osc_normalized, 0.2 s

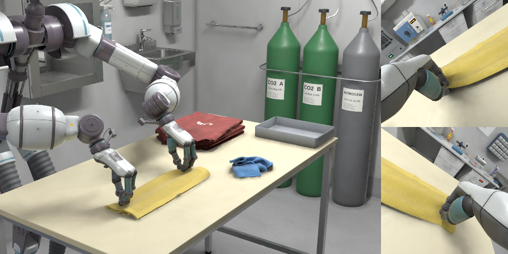R 758 -213 26, 4 -1 -100, 100 -3 4, 0, tips 19 53 152, 30 63 155, 6 61 154. L 736 134 26, 8 1 -100, -99 -6 -8, 0, tips 21 -46 153, 29 -67 154, 6 -64 154. Base. Camera 1883 -1396 764, -56 77 -29, 81 59 0

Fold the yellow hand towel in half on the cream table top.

[0.126, -0.009, 0.001, 0.000, 0.000, 0.000, 1.00, 0.000, 0.000, 0.000, 0.000, 0.000, 0.000, 0.000, 0.000, 0.000, 0.123, -0.010, 0.003, 0.000, 0.000, 0.000, 1.00, 0.000, 0.000, 0.000, 0.000, 0.000, 0.000, 0.000, 0.000, 0.000, 0.000, 0.000, 0.000]
